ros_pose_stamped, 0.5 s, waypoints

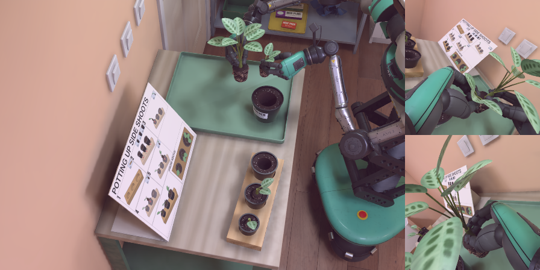R 611 -148 186, -4 93 -37, 100 4 0, 7, tips 15 35 125, 24 58 125, 6 58 125, -10 43 55, -22 42 51. L 529 -106 215, 72 -56 -41, -62 -78 -1, 2, tips 14 -36 124, 24 -52 125, 6 -54 125, -10 -42 56, -22 -42 51. Base. Camera 849 1100 1561, -4 -57 -82, -99 12 -3
right_pose: {position: {x: 0.6110, y: -0.1475, z: 0.1860}, orientation: {x: -0.575, y: -0.597, z: -0.386, w: 0.405}}
right_gripper: {position: 0.0075}
right_thumb: {thumb_x: 0.0153, thumb_y: 0.0353, thumb_z: 0.1246}
right_index: {index_x: 0.0236, index_y: 0.0578, index_z: 0.1251}
right_middle: {middle_x: 0.0061, middle_y: 0.0577, middle_z: 0.1253}
right_ring: {ring_x: -0.0098, ring_y: 0.0432, ring_z: 0.0555}
right_little: {little_x: -0.0217, little_y: 0.0419, little_z: 0.0510}
left_pose: {position: {x: 0.5293, y: -0.1056, z: 0.2152}, orientation: {x: 0.793, y: -0.279, z: 0.513, w: 0.174}}
left_gripper: {position: 0.0025}
left_thumb: {thumb_x: 0.0144, thumb_y: -0.0358, thumb_z: 0.1236}
left_index: {index_x: 0.0237, index_y: -0.0523, index_z: 0.1253}
left_middle: {middle_x: 0.0056, middle_y: -0.0543, middle_z: 0.1253}
left_ring: {ring_x: -0.0100, ring_y: -0.0422, ring_z: 0.0562}
left_little: {little_x: -0.0219, little_y: -0.0418, little_z: 0.0509}
base: {forward: 0.0000, left: 0.0000, turn_left: 0.000}

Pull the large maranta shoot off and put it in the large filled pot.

right_pose: {position: {x: 0.6111, y: -0.1479, z: 0.1860}, orientation: {x: -0.575, y: -0.597, z: -0.386, w: 0.405}}
right_gripper: {position: 0.0000}
right_thumb: {thumb_x: 0.0169, thumb_y: 0.0548, thumb_z: 0.1174}
right_index: {index_x: 0.0215, index_y: 0.0482, index_z: 0.1222}
right_middle: {middle_x: 0.0053, middle_y: 0.0482, middle_z: 0.1206}
right_ring: {ring_x: -0.0099, ring_y: 0.0435, ring_z: 0.0553}
right_little: {little_x: -0.0210, little_y: 0.0411, little_z: 0.0515}
left_pose: {position: {x: 0.5413, y: -0.0013, z: 0.2135}, orientation: {x: 0.822, y: -0.185, z: 0.527, w: 0.114}}
left_gripper: {position: 0.0000}
left_thumb: {thumb_x: 0.0160, thumb_y: -0.0519, thumb_z: 0.1177}
left_index: {index_x: 0.0221, index_y: -0.0443, index_z: 0.1223}
left_middle: {middle_x: 0.0053, middle_y: -0.0460, middle_z: 0.1213}
left_ring: {ring_x: -0.0104, ring_y: -0.0417, ring_z: 0.0568}
left_little: {little_x: -0.0215, little_y: -0.0418, little_z: 0.0507}
